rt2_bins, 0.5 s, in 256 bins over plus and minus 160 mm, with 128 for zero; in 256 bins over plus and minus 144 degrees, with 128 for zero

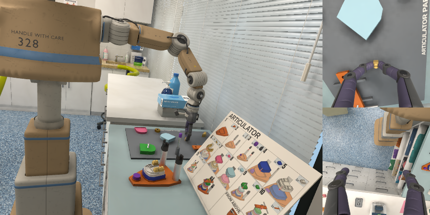R 285 -196 424, 0 0 -100, 0 100 0, 126, tips 0 -74 146, 0 74 147. L 156 652 27, 1 -1 -100, -96 29 -1, 6, tips 0 11 145, 0 -12 146. Base. Camera 1106 102 509, -88 36 -30, 33 93 15

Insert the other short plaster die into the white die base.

0 128 128 128 128 128 128 0 128 128 128 128 128 128 130 121 143 128 128 128 255 128 127 127 128 130 127 128 128 128
